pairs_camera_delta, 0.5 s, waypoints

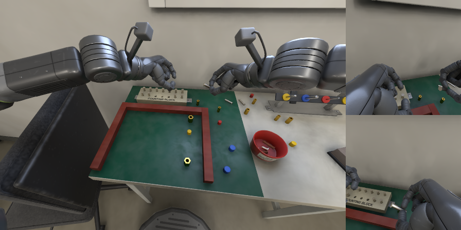R 120 -85 437, -55 44 70, 20 -75 63, 0, tips 18 35 107, 20 53 107, 7 45 63, -10 43 56, -22 41 51. L 8 -106 432, 68 48 55, -7 80 -60, 11, tips 18 -28 106, 18 -65 108, 6 -43 74, -10 -40 66, -21 -39 60. Base. Camera 407, -2 -65 -76

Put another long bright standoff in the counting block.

R: position x=-84 y=+6 z=+26 rotation rx=+2.2 ry=-14.2 rz=+4.9 thumb thumb_x=+0 thumb_y=+5 thumb_z=-3 index index_x=+1 index_y=-7 index_z=-5 middle middle_x=+0 middle_y=-1 middle_z=+0 ring ring_x=+0 ring_y=+0 ring_z=+0 little little_x=+0 little_y=+0 little_z=+0 | L: position x=+2 y=+2 z=+9 rotation rx=+0.0 ry=+0.0 rz=-1.3 grip=-1 thumb thumb_x=+0 thumb_y=+0 thumb_z=+0 index index_x=+0 index_y=+0 index_z=+0 middle middle_x=+0 middle_y=+0 middle_z=+0 ring ring_x=+0 ring_y=+0 ring_z=+0 little little_x=+0 little_y=-1 little_z=-1 | base forward=+0 left=-1 turn_left=+0.0
